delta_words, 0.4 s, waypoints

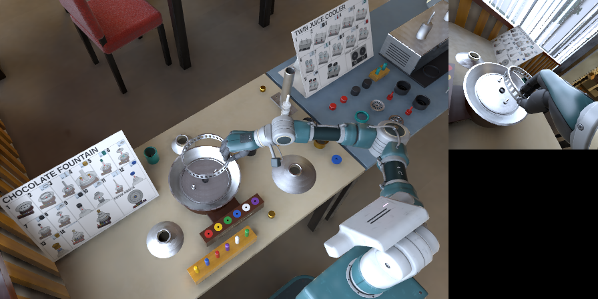R -14 1043 584, -36 93 1, -93 -36 1, 0, tips 16 40 124, 20 56 126, 4 52 125, -13 53 122, -27 51 109. Base. Camera 1222, -3 86 51, 100 3 0

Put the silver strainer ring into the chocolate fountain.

R left 9 down 41 near 34 tipnear 1 ccw 6t500515494i499488495m500497498r501497499l500500500
